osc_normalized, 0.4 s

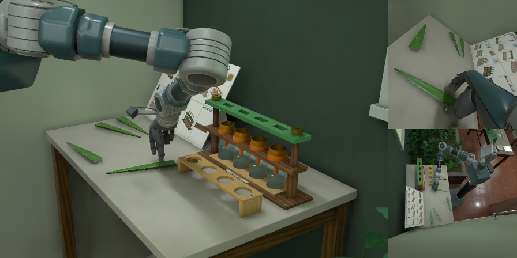R 451 -53 45, 1 -1 -100, 43 90 -1, 41, tips 15 19 125, 24 75 126, 6 75 125, -10 40 66, -22 39 60. Base. Camera -314 -1049 595, 63 69 -35, 74 -67 1

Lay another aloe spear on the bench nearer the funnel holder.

[0.004, -0.001, 0.000, 0.000, 0.000, 0.000, 0.14, 0.000, 0.000, 0.000, 0.000, 0.000, 0.000, 0.000, 0.000, 0.000, 0.000, 0.000, 0.000, 0.000, 0.000, 0.000, 0.000, 0.000, 0.000]
